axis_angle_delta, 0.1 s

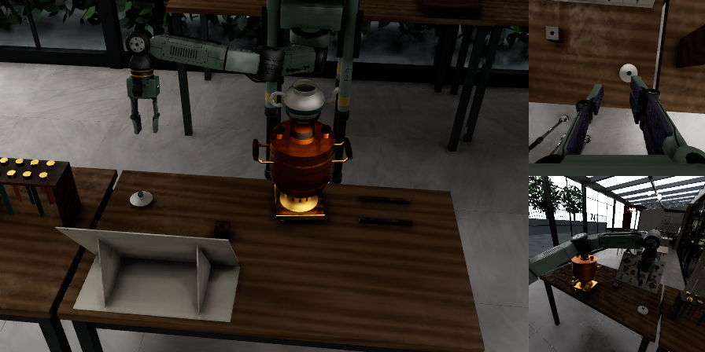R 658 -459 269, 29 2 -96, 7 -100 0, 40. Base. Camera 2015 36 1243, -76 -8 -64, -10 99 0

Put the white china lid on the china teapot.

position: 1.0 -1.4 -5.2; rotation: -0.03 -0.05 1.00 8.0
base: 0.0 0.0 0.0
